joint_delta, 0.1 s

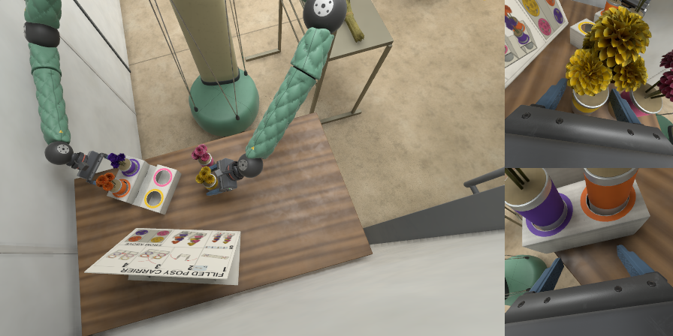R joints 19 40 -26 78 -100 63 -67, 787 -383 21, 24 59 -77, 92 -38 0, 100. L joints 69 28 -109 66 -22 35 -100, 878 33 79, 5 -82 -57, -100 -7 0, 80. Torso joints 939. Base. Camera 1168 248 1059, -32 -4 -95, 9 99 -7

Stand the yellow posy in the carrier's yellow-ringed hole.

R500500500499500500499500 L503498493499511499493464 T501 B500500500
